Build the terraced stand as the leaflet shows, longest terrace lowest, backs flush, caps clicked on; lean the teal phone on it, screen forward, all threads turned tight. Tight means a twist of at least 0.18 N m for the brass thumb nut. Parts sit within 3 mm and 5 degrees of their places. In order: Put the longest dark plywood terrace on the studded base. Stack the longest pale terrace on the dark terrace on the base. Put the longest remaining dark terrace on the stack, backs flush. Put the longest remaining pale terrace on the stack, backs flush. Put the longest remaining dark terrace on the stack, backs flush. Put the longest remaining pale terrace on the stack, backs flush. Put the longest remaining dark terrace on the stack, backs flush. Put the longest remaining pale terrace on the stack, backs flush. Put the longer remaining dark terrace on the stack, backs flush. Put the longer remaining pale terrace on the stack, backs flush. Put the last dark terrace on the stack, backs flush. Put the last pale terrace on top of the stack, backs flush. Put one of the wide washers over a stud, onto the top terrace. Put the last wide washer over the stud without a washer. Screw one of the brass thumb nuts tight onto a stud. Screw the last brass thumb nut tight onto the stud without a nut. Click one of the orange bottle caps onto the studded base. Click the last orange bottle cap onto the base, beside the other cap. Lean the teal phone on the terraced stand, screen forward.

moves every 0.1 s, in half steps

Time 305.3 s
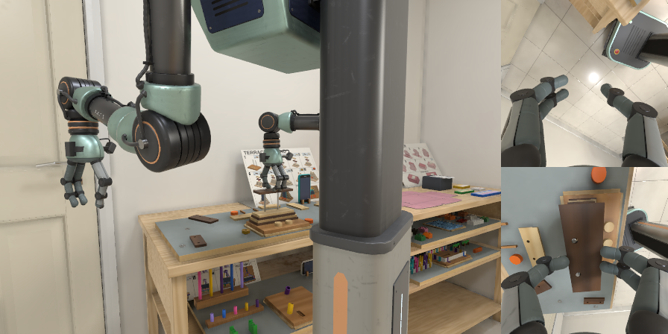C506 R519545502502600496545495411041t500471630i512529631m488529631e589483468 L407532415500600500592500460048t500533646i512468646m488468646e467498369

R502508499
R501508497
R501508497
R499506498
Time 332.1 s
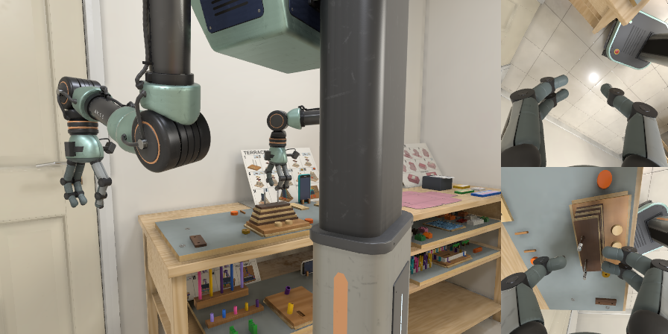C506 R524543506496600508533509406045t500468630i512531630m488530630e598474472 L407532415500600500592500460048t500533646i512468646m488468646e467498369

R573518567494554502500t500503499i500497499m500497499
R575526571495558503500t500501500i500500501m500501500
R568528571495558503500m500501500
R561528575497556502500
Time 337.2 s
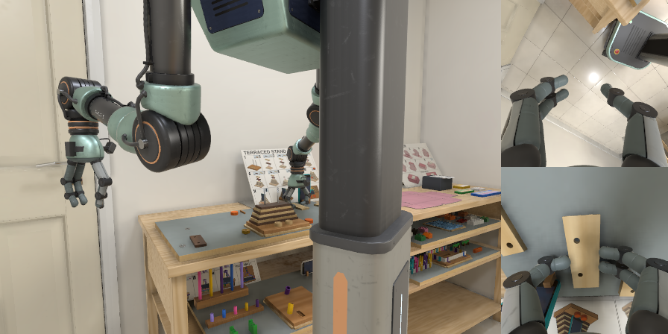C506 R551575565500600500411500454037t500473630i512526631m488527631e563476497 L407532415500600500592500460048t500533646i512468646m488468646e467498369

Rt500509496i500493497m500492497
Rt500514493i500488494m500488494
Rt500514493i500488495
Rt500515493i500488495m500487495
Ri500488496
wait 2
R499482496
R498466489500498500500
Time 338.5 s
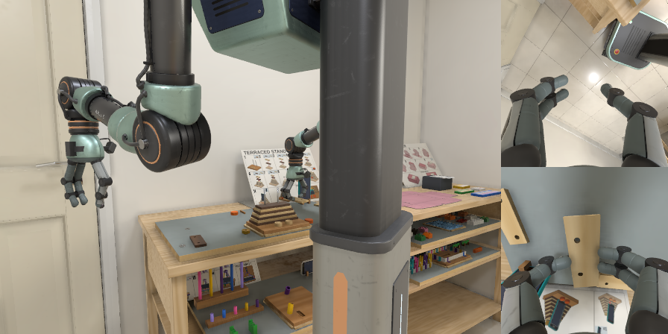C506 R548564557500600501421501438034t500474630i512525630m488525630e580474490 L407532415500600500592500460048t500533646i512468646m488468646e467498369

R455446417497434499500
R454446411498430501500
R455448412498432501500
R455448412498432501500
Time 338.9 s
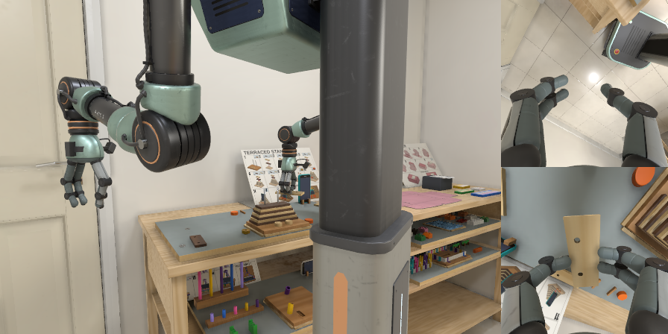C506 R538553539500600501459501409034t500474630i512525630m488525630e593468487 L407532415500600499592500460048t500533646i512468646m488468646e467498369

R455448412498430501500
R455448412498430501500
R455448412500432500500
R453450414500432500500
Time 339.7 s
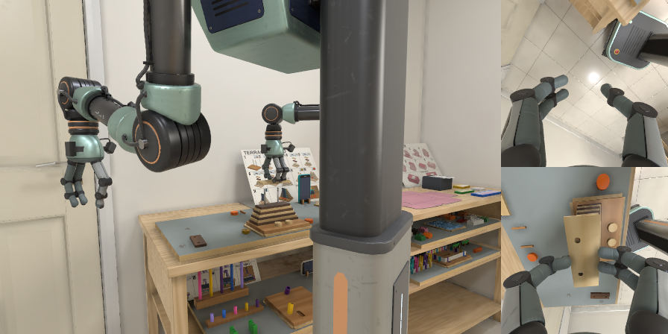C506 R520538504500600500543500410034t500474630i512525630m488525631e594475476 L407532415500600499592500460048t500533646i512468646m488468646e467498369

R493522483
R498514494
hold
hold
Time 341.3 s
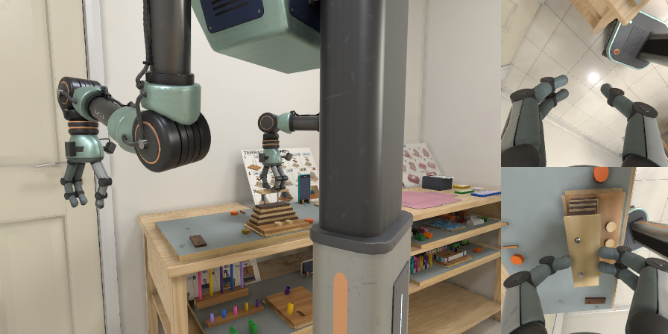C506 R519545503502600495545495411034t500474630i512525631m488525631e588483469 L407532415500600500592500460048t500533646i512468646m488468646e467498369

R501508497
R501506497
R501506497
R501506497
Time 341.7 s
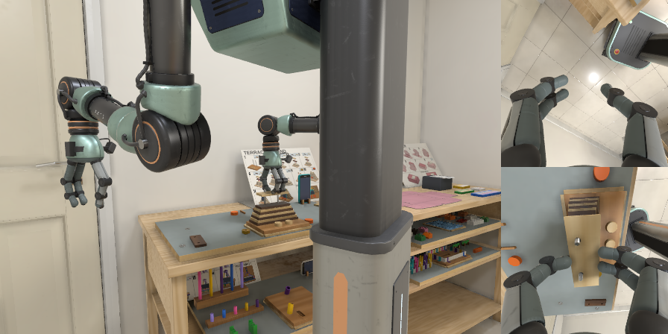C506 R519547502502600495545495411034t500474630i512525631m488525631e588484468 L407532415500600500592500460048t500533646i512468646m488468646e467498369

hold
hold
hold
R501518497
R501536497t500515490
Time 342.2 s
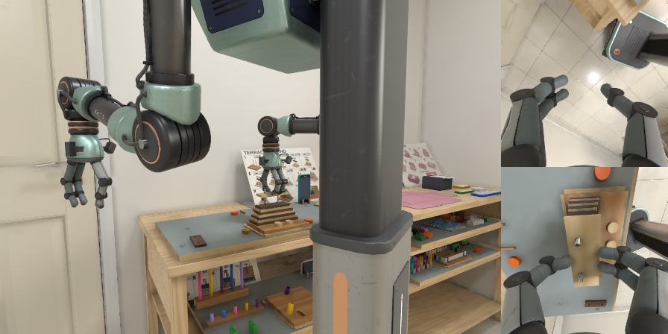C506 R519549503502600495545495411034t500474630i512525631m488525631e587485467 L407532415500600500592500460048t500533646i512468646m488468646e467498369

R501540497499500498500
R499530498
R501514497500500500500
R501502497t500511494i500490496m500490496
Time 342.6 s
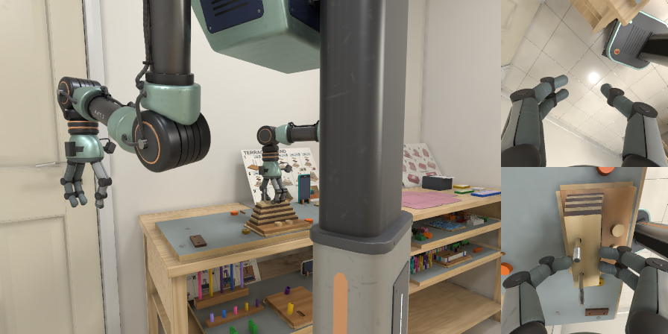C506 R519556502503600495545494411034t500474629i512526631m488526631e584488463 L407532415500600500592500460048t500533646i512468646m488468646e467498369

Rt500504499i500496499m500496499
Rt500499500i500501500m500501500
Rt500498500i500502500m500502500
Rt500496500i500504500m500504500
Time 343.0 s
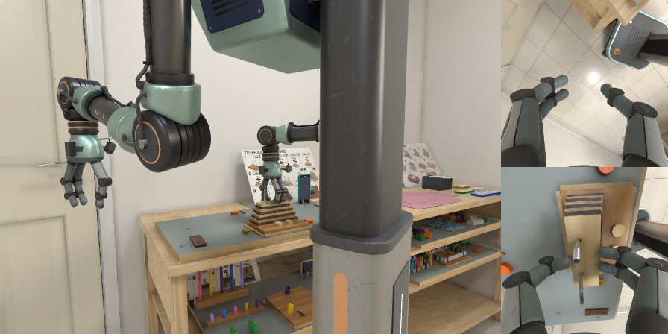C506 R519556502502600495545494411036t500473629i512526631m488526631e584488463 L407532415500600500592500460048t500533646i512468646m488468646e467498369

Rt500495500i500505500m500505500
Ri500503500m500503500
hold
hold
hold
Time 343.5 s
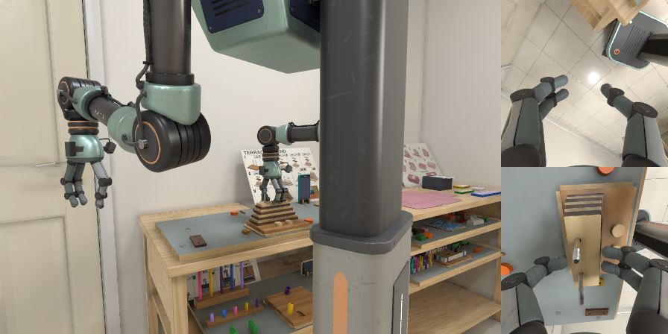C506 R519556502502600495545494411045t500469629i512530631m488530631e584488463 L407532415500600500592500460048t500533646i512468646m488468646e467498369

R501474497t500500501
R502448499500502500500
R501430502500512500500
R503430505500524500500t500501500i500499500m500499500
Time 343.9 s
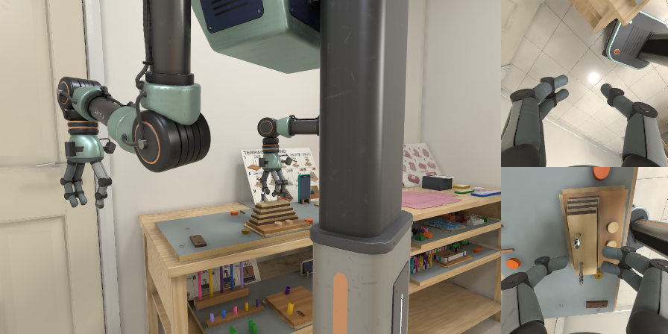C506 R519547503502600495542494409045t500469630i512530631m488530631e587484468 L407532415500600500592500460048t500533646i512468646m488468646e467498369

R508444516502544499500
R515466526502562496500t500501500
R516478532502572496500
R517484537503574498500
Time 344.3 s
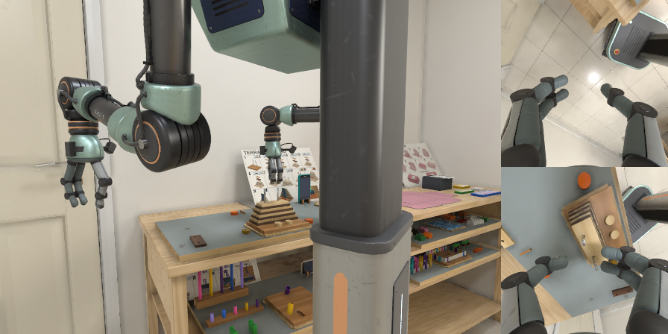C506 R521538508502600496501496400043t500470630i512530631m488530631e593474479 L407532415500600500592500460048t500533646i512468646m488468646e467498369

R518486538503572498500
R519488536502572499500
R520488537502574499500
R518490538503572498500
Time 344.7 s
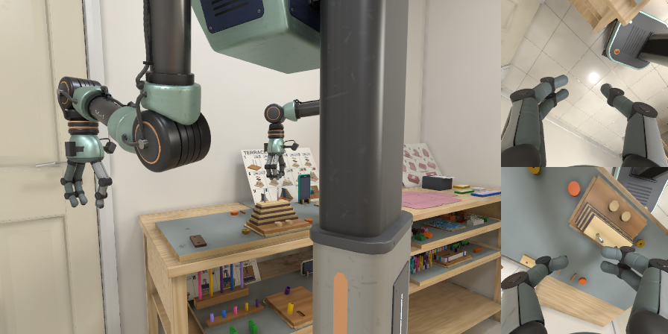C506 R525536517501600496450497413043t500470630i512530631m488530631e596464488 L407532415500600500592500460048t500533646i512468646m488468646e467498369

R518490538503574498500
R518490538504574499500
R520492537503572501500
R520492537503574501500
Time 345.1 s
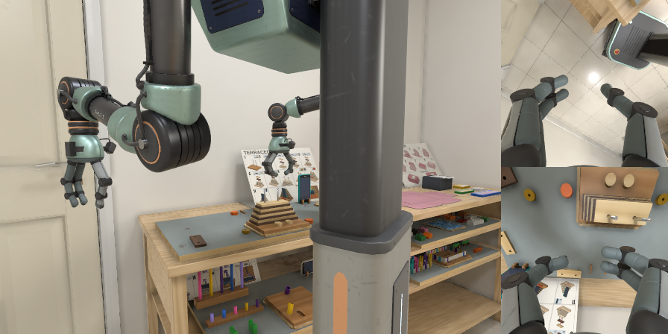C506 R529535525501600498413500451043t500470630i512530631m488530631e597455493 L407532415500600500592500460048t500533646i512468646m488468646e467498369

R520490537502574499500
R518490538502574499500
R518490538503572501500
R518490538503574501500
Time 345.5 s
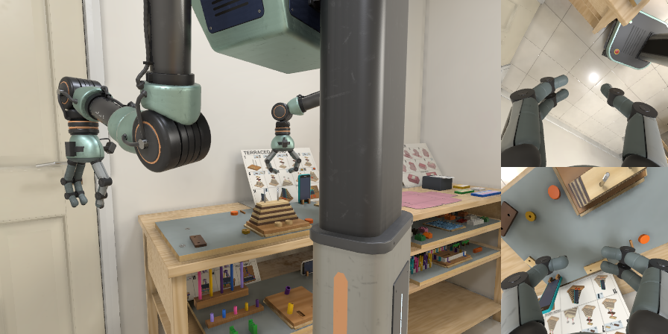C506 R532533534500600499400500503043t500470630i512530631m488530631e597448497 L407532415500600500592500460048t500533646i512468646m488468646e467498369

R520490537502574499500
R517490534502568499500
R511492521503542501500
hold
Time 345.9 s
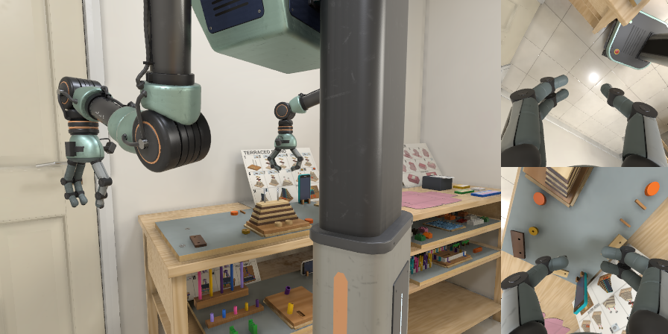C506 R536532542500600500412500547043t500470630i512530631m488530631e597445499 L407532415500600500592500460048t500533646i512468646m488468646e467498369

hold
R499498496500500500500
hold
hold
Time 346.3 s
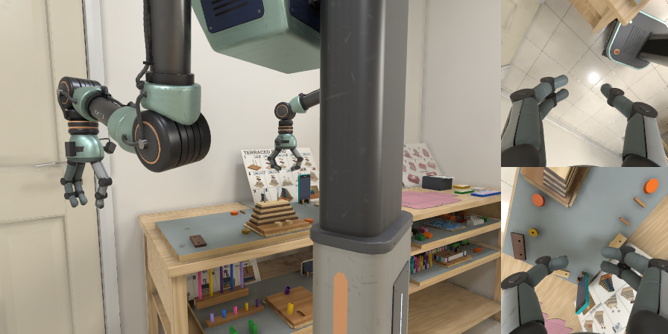C506 R536532542500600500412500548043t500470630i512530631m488530631e597445499 L407532415500600500592500460048t500533646i512468646m488468646e467498369

B500500499
B496499490
B489497473
B482494456
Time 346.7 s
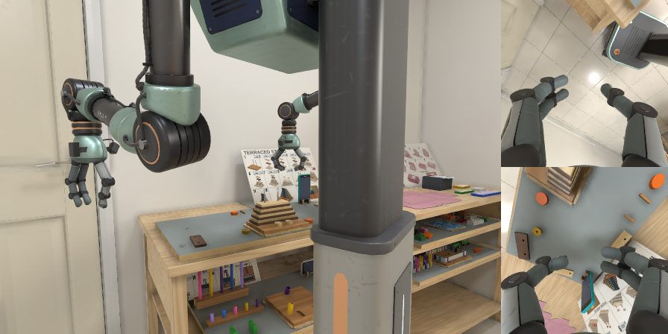C506 R542532541501600500414501551043t500470630i512530631m488530631e603445496 L409532419500600499590499456048t500533646i512468646m488468646e468498370

R511496495 B477493444
B474493439
B474493439
B479494449
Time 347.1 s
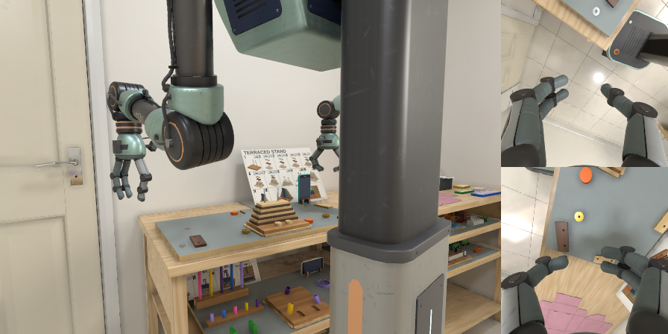C506 R580532530500600500424500565043t500470630i512530631m488530631e630444476 L428531432500600500581500442048t500533646i512468646m488468646e477498375

B485496463
B493499482
hold
hold
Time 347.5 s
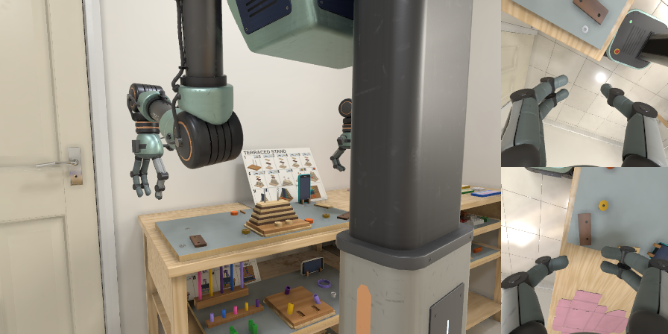C506 R593532523500600500428500570043t500470630i512530631m488530631e640445466 L435532437500600500577500436048t500533646i512468646m488468646e479498376

hold
hold
hold
hold
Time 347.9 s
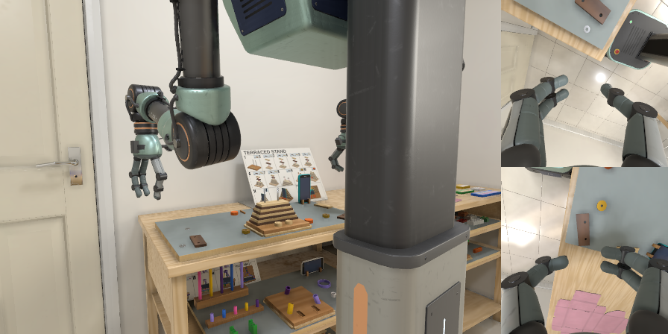C506 R593532524500600500428500570043t500470630i512530631m488530631e640445467 L434532437500600500577500436048t500533646i512468646m488468646e479498377

hold
hold
hold
hold
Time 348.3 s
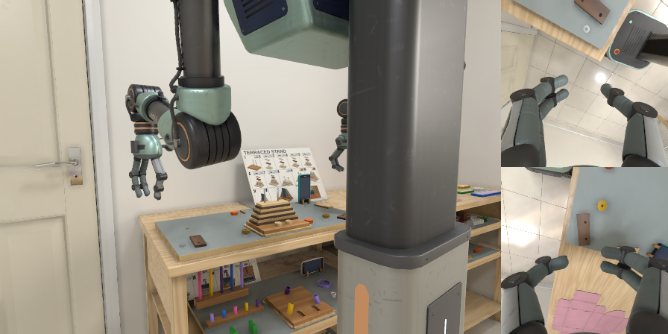C506 R592532524500600500428500570043t500470630i512530631m488530631e640445467 L434532437500600500577500436048t500533646i512468646m488468646e479498377

R503518497
R503540497
R500566494
R498580496
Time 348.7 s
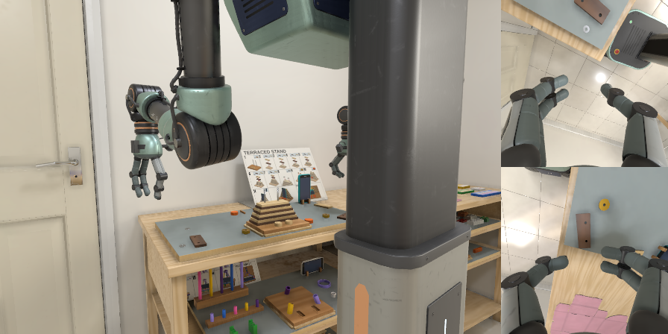C506 R593540524500600500428500570043t500470630i512530631m488530631e636458462 L434532437500600500577500436048t500533646i512468646m488468646e479498377

R498590496
R497592497
R500586497
R500574497
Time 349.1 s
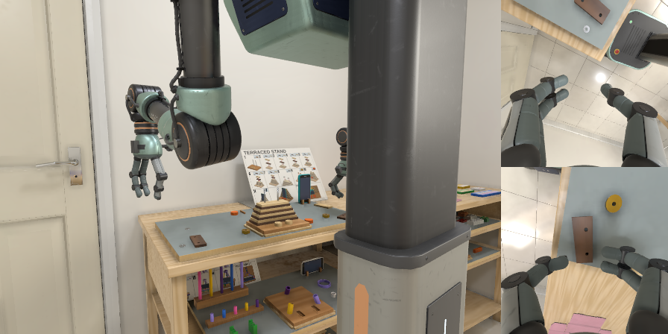C506 R592560524500600499428500570043t500470630i512530631m488530631e625476456 L434532437500600500577500436048t500533646i512468646m488468646e479498377

R501556496
R498538496
R500516497
hold
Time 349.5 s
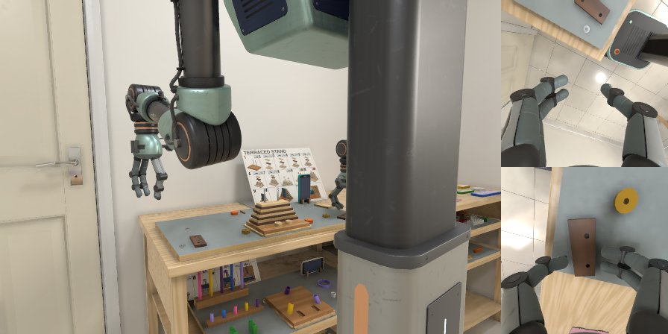C506 R593569524500600499428500570043t500470630i512530631m488530631e619481455 L434532437500600500577500436048t500533646i512468646m488468646e479498377

hold
hold
R500506497
R501516496501502498500
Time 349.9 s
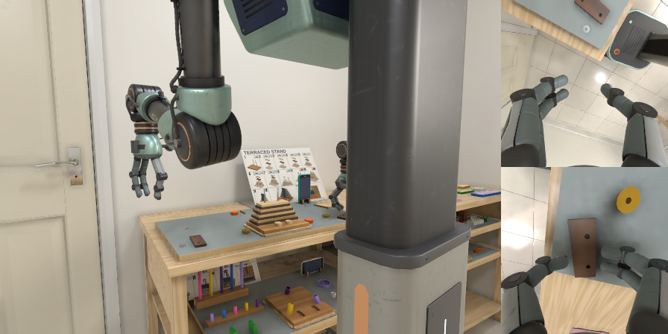C506 R593570524500600500428500570043t500470630i512530631m488530631e619481455 L434532437500600500577500436048t500533646i512468646m488468646e479498377

R501520496
R501516498
R498512499
R498508499502500501500
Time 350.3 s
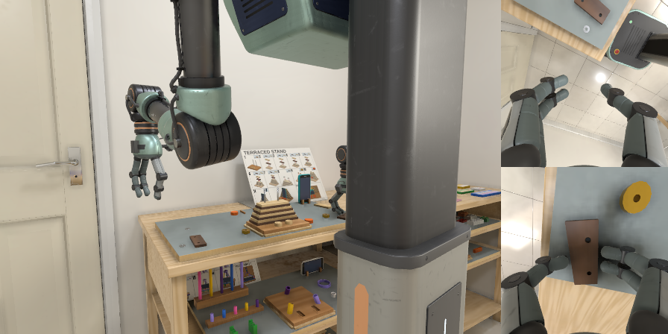C506 R593574524500600500429500570043t500470630i512530631m488530631e616483454 L434532437500600500577500436048t500533646i512468646m488468646e479498377

hold
hold
R500498497
Rt500505500i500494500m500494500
hold
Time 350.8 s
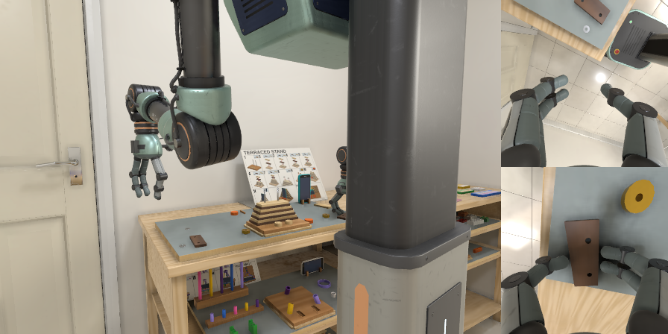C506 R593575524500600500429500570040t500471630i512528631m488528631e616483454 L434532437500600500577500436048t500533646i512468646m488468646e479498377

Rt500505500i500494500m500494500
Rt500498499i500499499m500499499
Rt500504497i500495497m500495497
Rt500511495i500491496m500491496
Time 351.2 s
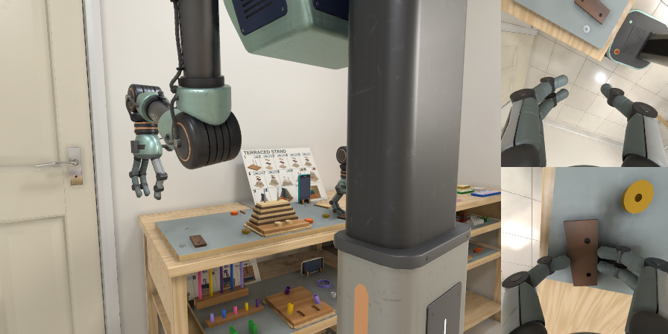C506 R593575524500600501429500570035t500472629i512524630m488524631e616483454 L434532437500600500577500436048t500533646i512468646m488468646e479498377

Rt500515493i500488495m500488495
Rt500514494
Rt500516493i500488495m500487495
hold
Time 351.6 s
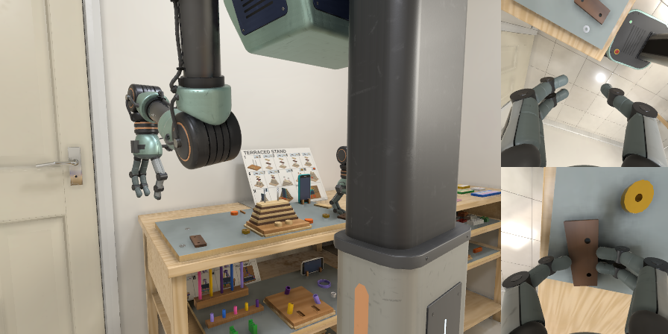C506 R593574524500600500429500570032t500474629i512523630m488523630e616483454 L434532437500600500577500436048t500533646i512468646m488468646e479498377

hold
hold
R498484499
R493468496
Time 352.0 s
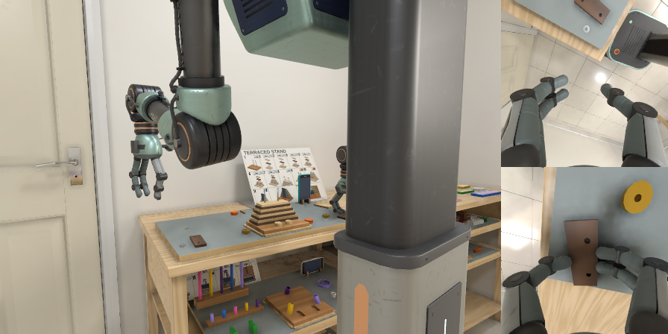C506 R593574524500600500429500570032t500474630i512523630m488523630e616483454 L434532437500600500577500436048t500533646i512468646m488468646e479498377

R474454490500502500500
R449446482500506500500
R428444477500508500500
R413448475498510499500
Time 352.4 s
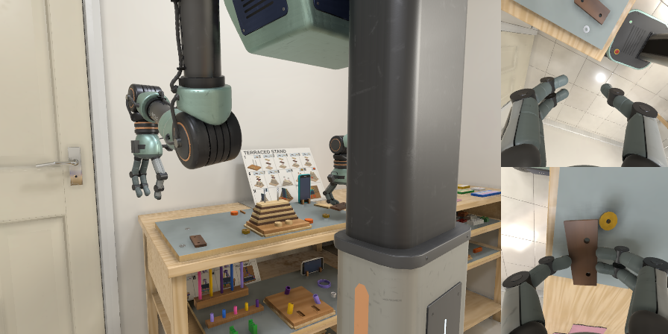C506 R583563521500600501431500573032t500474630i512523630m488523630e619482453 L434532437500600500577500436048t500533646i512468646m488468646e479498377

R409452474498510499500
R408452475498510499500
R409454474499510502500
R409454474499512502500
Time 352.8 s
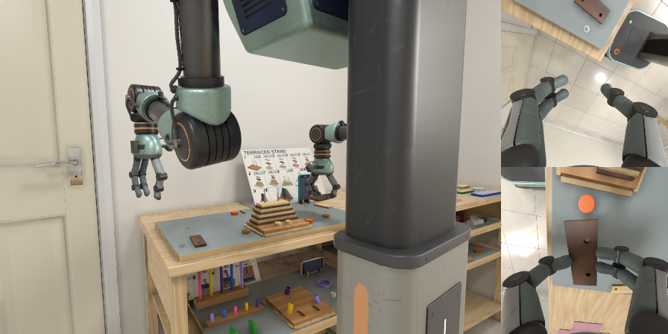C506 R564554516501600500437501578032t500474630i512523630m488523630e609489451 L434532437500600499577500436048t500533646i512468646m488468646e479498377

R407454472498512499500
R407454472498510499500t500516490i500489496m500489496
R407454472498510499500
R407454472498510499500
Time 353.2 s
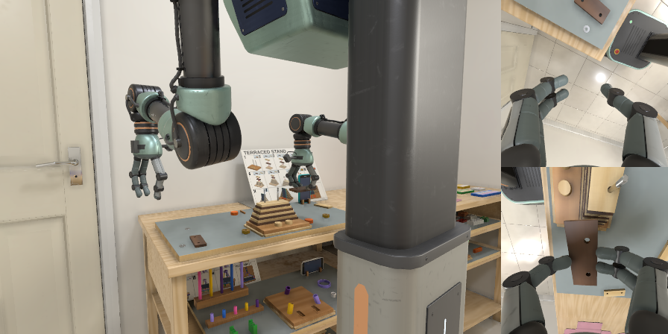C506 R544544510501600499444502583032t500474630i512523630m488523630e591495448 L434532437500600500577500436048t500533646i512468646m488468646e479498377

R407456472500510500500
R412462473500510500500
R413474475498510499500
R423492475498510499500
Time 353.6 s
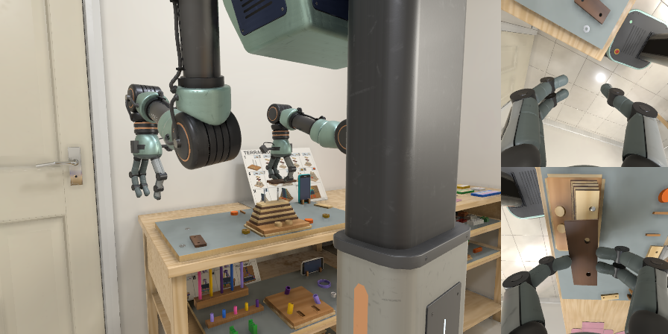C506 R525537505501600498450502587032t500474630i512523630m488523630e569498443 L434532437500600500577500436048t500533646i512468646m488468646e480498377

R451512484500510500500
R478524492500508500500
R497518497
R501506498500502500500
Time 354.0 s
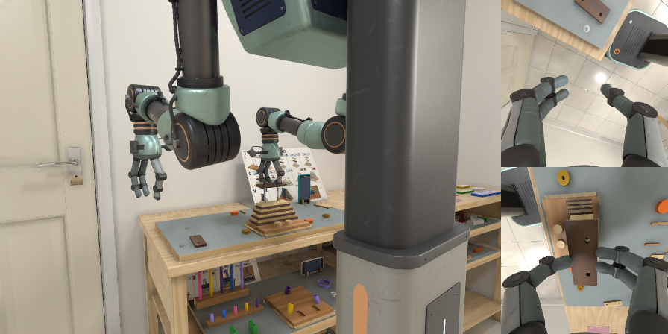C506 R518540503502600497455503589032t500474630i512523630m488523630e562497440 L434532437500600500577500436048t500533646i512468646m488468646e480498377

hold
hold
hold
R501502498494500498500
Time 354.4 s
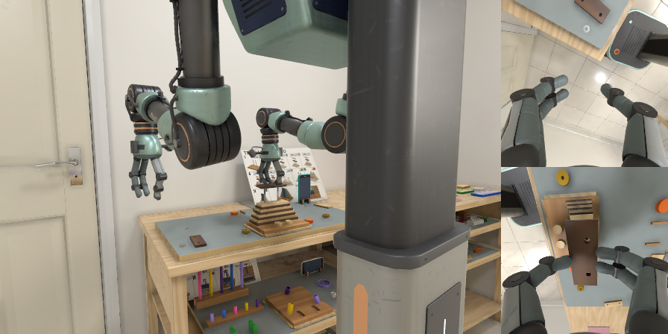C506 R518540503502600497455503589032t500474630i512523630m488523630e562497440 L434532437500600500577500436048t500533646i512468646m488468646e480498377

R503504497490500496500
R501506498493500496500
R501506498
R501506498
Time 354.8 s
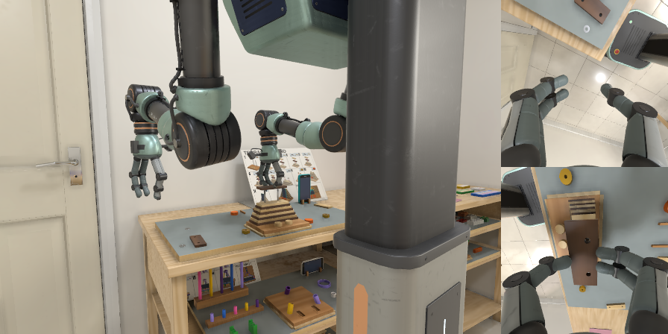C506 R518542503504600493455509589032t500474630i512523630m488523630e561497443 L434532437500600500577500436048t500533646i512468646m488468646e480498377

R503508497
R503510497
R501514498
R500500500500500500500
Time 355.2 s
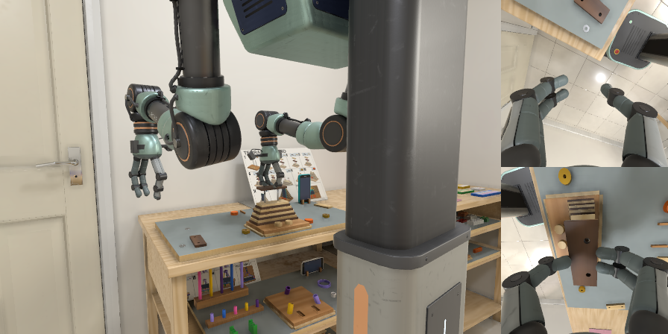C506 R518543503504600493455508589032t500473629i512523630m488523630e561497443 L434532437500600500577500436048t500533646i512468646m488468646e480498377

R501498498
hold
hold
hold
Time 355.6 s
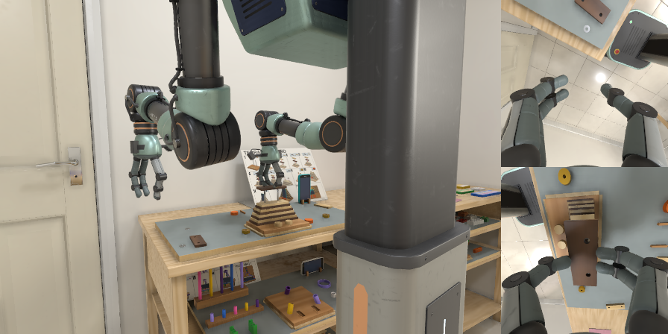C506 R518542503504600493455508589032t500473629i512523630m488523630e561497443 L434532437500600500577500436048t500533646i512468646m488468646e479498377

hold
hold
R503496497
R503494497
R504492498496498499500
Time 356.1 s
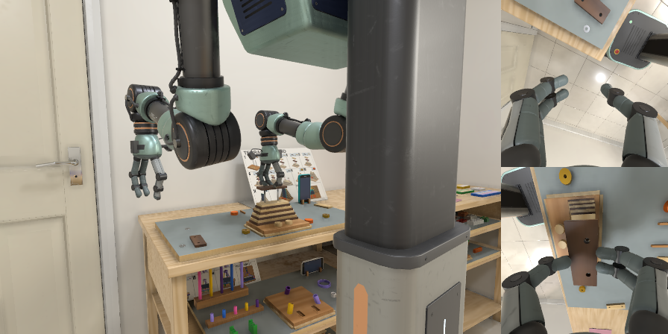C506 R518542503504600493455508589032t500473629i512523630m488523630e561497442 L434532437500600500577500436048t500533646i512468646m488468646e480498377

R505494497494498498500
R504496498496500499500
R501498498497500500500
R501502498t500517490i500489497m500489497
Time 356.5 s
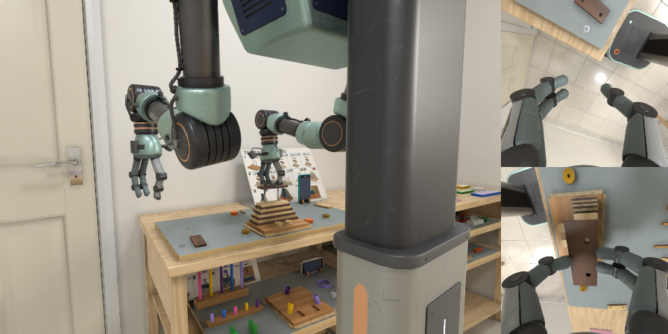C506 R519542503505599490455512588032t500473629i512523630m488523630e561496444 L434532437500600500577500436048t500533646i512468646m488468646e480498377

R501506498
R501508498
R501508498
R501508498
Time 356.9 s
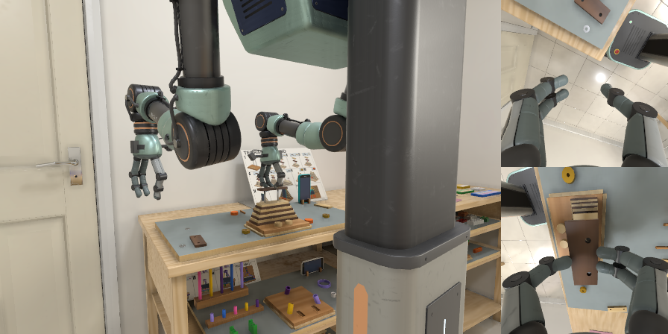C506 R519543503505599489455512588032t500475629i512524631m488524631e561496444 L434532437500600500577500436048t500533646i512468646m488468646e480498377

R500508497m500487495
R500508497t500515492i500487494m500486494
R501508498
R501508498
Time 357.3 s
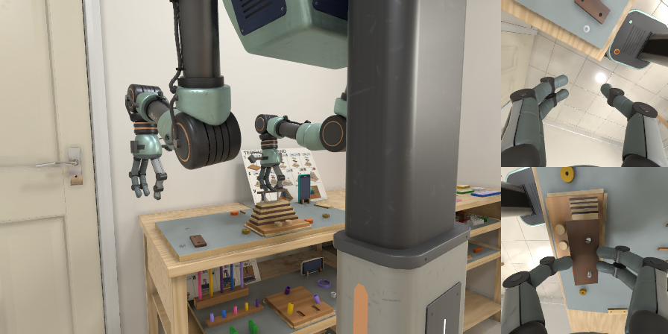C506 R519546503505599489455512588032t500475628i512524632m488524632e561497444 L434532437500600500577500436048t500533646i512468646m488468646e480498377

R501508498
R501508498
R501510498
hold
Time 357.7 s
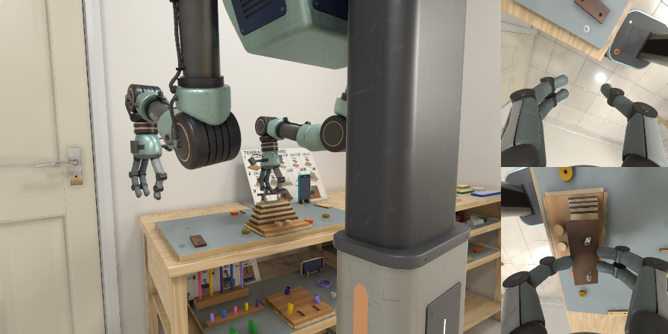C506 R519547503505599490455512588032t500475628i512524632m488524632e562497444 L434532437500600500577500436048t500533646i512468646m488468646e480498377

hold
hold
R500514497
R500530497
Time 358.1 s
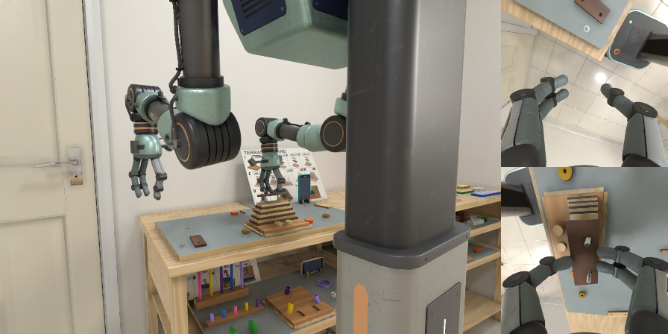C506 R519549503505599490455511588032t500475629i512524632m488524632e561497444 L434532437500600500577500436048t500533646i512468646m488468646e480498377

R501534498
R503524497501500498500
R503514497
Rt500512494i500490496m500490496
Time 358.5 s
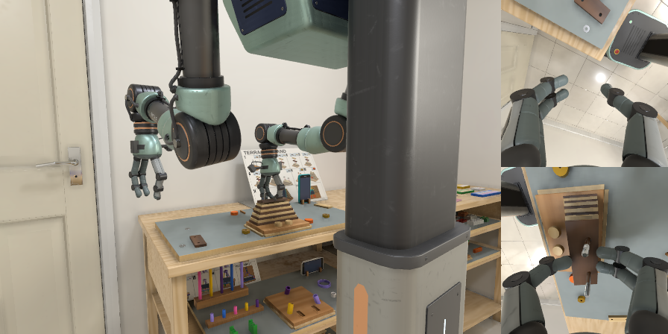C506 R519553503505599491455511589032t500474629i512523631m488523631e561497443 L434532437500600500577500436048t500533646i512468646m488468646e480498377

R503508497t500504498i500497499m500497499
Rt500500499i500501501m500501501
Rt500498499i500503501m500503501
Rt500497499i500505501m500505501
